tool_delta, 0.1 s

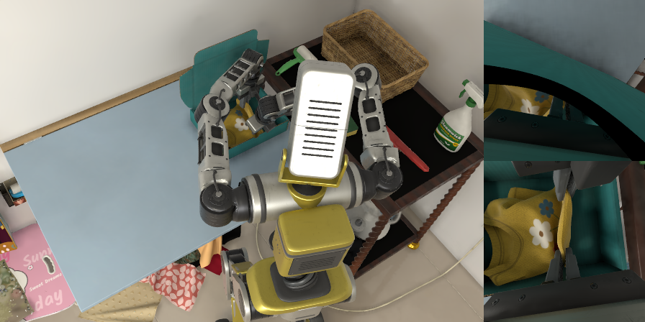R 152 1414 1110, -7 93 36, 78 -17 61, 7. L 104 1415 1213, -5 100 -2, 73 4 68, 7. Base. Camera 1460, 6 82 56, 100 -7 0

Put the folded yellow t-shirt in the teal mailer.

R497507506498500499493 L498509506499500500499 B500500500
